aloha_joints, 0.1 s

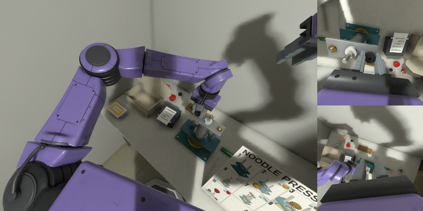R joints 156 46 63 99 85 101 10, 500 -199 530, 50 6 -86, 11 -99 0, 28. L joints 113 9 74 86 84 96 -161, 471 -44 250, 0 0 -100, 40 92 0, 29. Torso joints 744. Base. Camera 121 25 693, 58 20 -79, 33 -94 0
[1.967, 0.151, 1.289, 1.496, 1.473, 1.677, -2.809, 0.31, 2.714, 0.798, 1.093, 1.730, 1.477, 1.760, 0.167, 0.29, 0.744, 0.000, 0.000, 0.000]

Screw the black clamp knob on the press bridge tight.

[1.967, 0.151, 1.289, 1.495, 1.473, 1.677, -2.809, 0.46, 2.714, 0.798, 1.093, 1.729, 1.477, 1.760, 0.167, 0.29, 0.744, 0.000, 0.000, 0.000]
